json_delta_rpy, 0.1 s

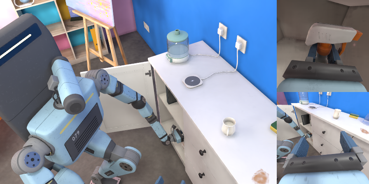R 634 -106 882, 3 100 -7, 96 -1 28, 94. L 457 623 290, 71 71 1, 71 -71 0, 33. Camera 875 -614 1904, -40 63 -66, 90 42 -14

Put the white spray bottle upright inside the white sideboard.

{"left": {"position": {"x": 0.4, "y": 0.1, "z": 0.1}, "grip": 0.51}}
